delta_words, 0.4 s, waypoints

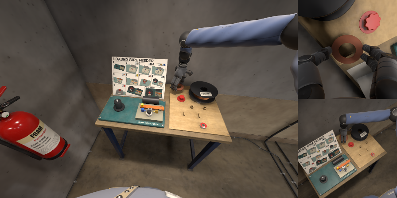R 237 561 713, 0 100 0, -70 0 -72, 87, tips 0 -57 177, 15 53 178, -15 52 178. Camera 613, 0 71 71, 100 0 0

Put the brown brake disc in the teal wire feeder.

R left 78 up 53 near 134 cw 12 close 15t500515499i500488499m500487499
